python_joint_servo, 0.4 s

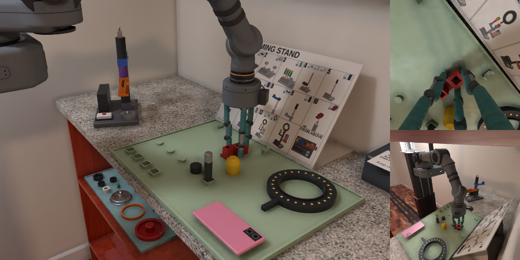R joints 45 -41 77 71 -9 37 76, 611 -146 907, 0 0 -100, 100 0 0, 41. Torso joints 975. Camera -2 -810 1386, 52 74 -43, 82 -57 -1
arm.servo_j([0.792, -0.715, 1.351, 1.231, -0.165, 0.646, 1.329])
arm.gripper.move(0.041)
torso.move(0.975)

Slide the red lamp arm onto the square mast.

arm.servo_j([0.797, -0.721, 1.330, 1.248, -0.167, 0.650, 1.330])
arm.gripper.move(0.032)
